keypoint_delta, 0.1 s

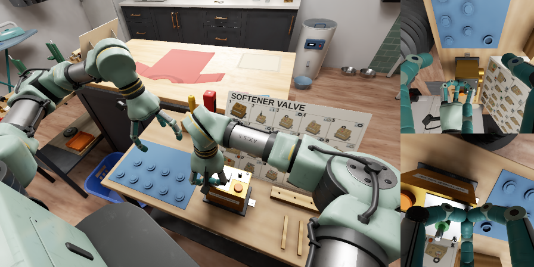R -15 529 304, 0 100 0, -83 0 56, 3, tips 0 -10 132, 8 4 132, -8 4 132. L -151 414 398, 26 96 -11, -11 14 98, 109, tips 0 63 147, 54 -31 147, -55 -31 147. Base. Camera 651, -6 72 69, 100 8 0

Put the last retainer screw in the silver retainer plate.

R500503500496501502504501497t500503498i496496497m504496497 L500500500500500504501499495t500501500i500500499m500500500 B500500500
